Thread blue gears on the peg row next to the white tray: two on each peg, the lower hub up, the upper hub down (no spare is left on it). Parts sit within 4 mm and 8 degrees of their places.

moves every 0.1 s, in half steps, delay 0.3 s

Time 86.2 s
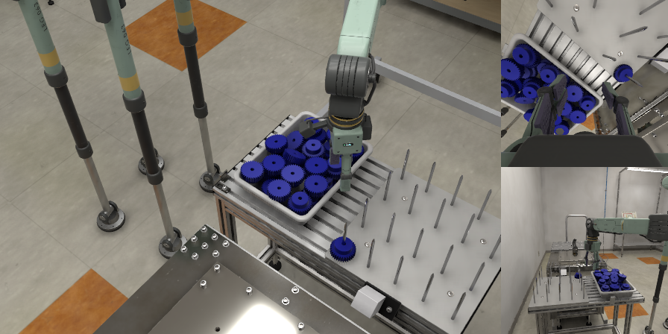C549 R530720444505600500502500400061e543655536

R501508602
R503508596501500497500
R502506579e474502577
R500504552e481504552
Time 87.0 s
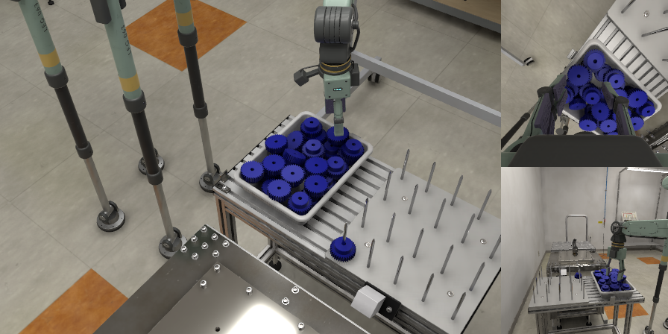C549 R531722480509600500500500400061e535654570

R500500500
hold
hold
hold
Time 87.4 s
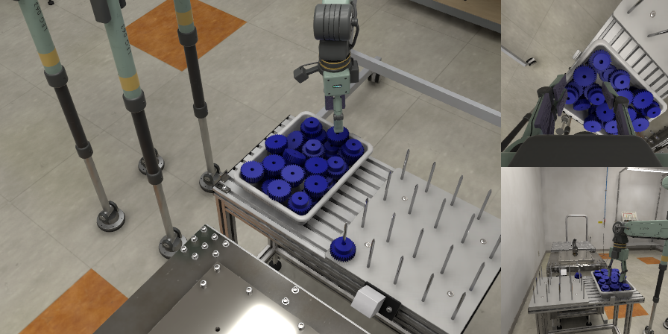C549 R531722482509600501501501400061e535654571

R500510500
R503522501
R504538501
R506546500
R504544501
R503534501
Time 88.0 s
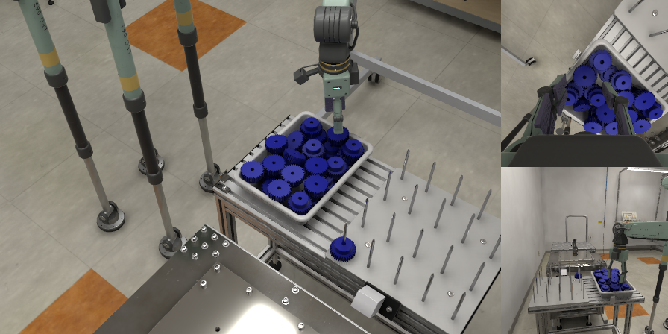C549 R531725482509600501500501400061e535656571

R503526501
R502518499
hold
R500502500
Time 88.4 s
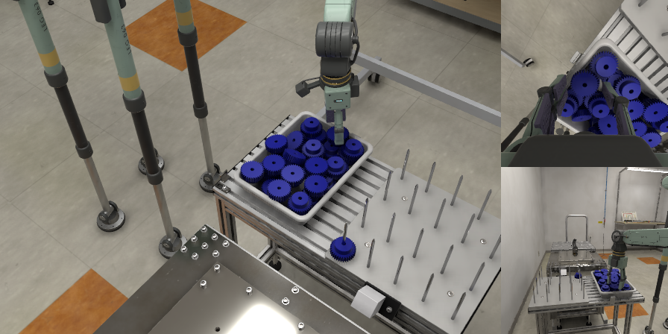C549 R532734482509600501501501400061e536660570

hold
R500500500498500501460
R500502500498500501460
R500502500500500500460
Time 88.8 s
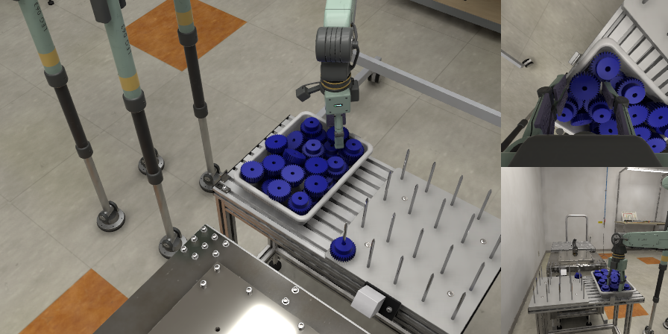C549 R533736482509600501501501400061e536660570

R500500500500500500460
R500500500500500500460
R500500500500500500490
R500500500500500500490
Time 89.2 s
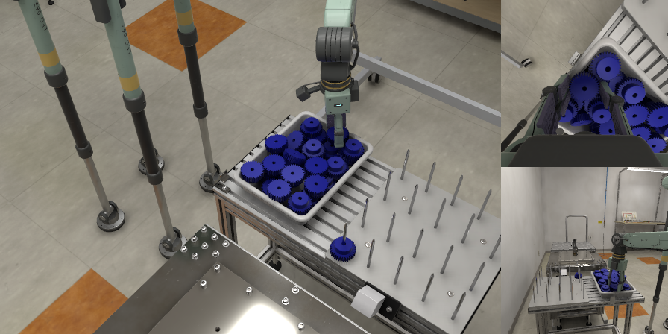C549 R533736482509600500501500400051e535661571

R500500500500500500490
hold
hold
hold
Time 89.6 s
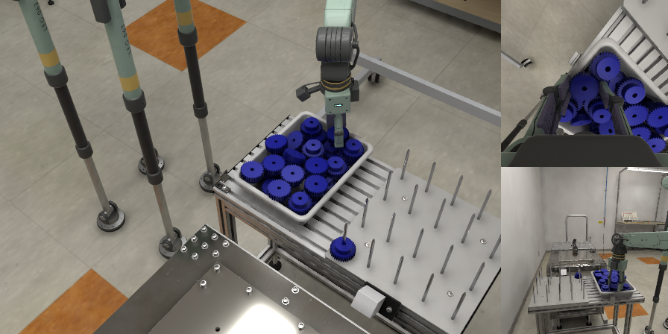C549 R533736482509600500501500400050e535661571

hold
R498484501
R498464501
R495436497
R491418492e500460494
R491414471e509466470
R493422446501500502500e519470441
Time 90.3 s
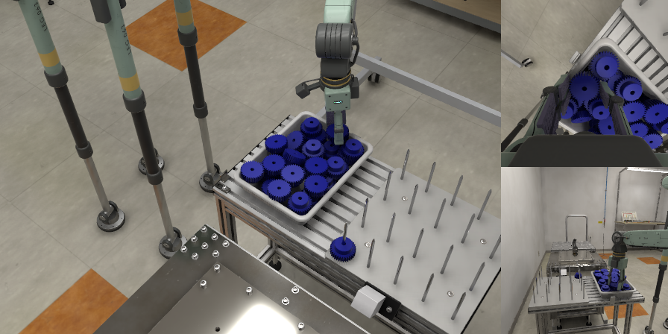C549 R532731482509600500501500400050e535657571

R494448416501498504500e528476411
R496478396499498504500
R497496385499498504500
R500502387499498503500
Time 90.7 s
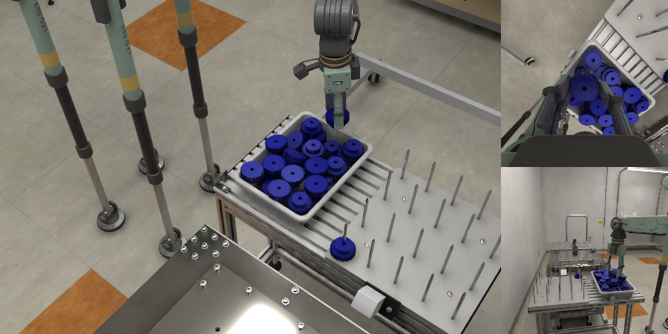C549 R531714474509600500501500400050e539650560

R499502385499498503500
R499502385499498503500
R499504385497498503500
R499504385497498503500
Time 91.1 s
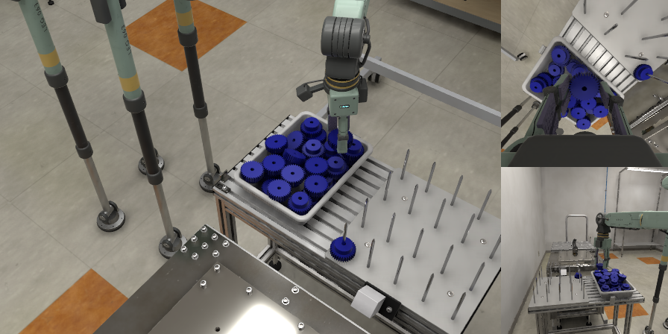C549 R530713450505600501502501400050e542650536

R498504389499498503500
R499502398499498503500
R500502420498498501500
R501502449
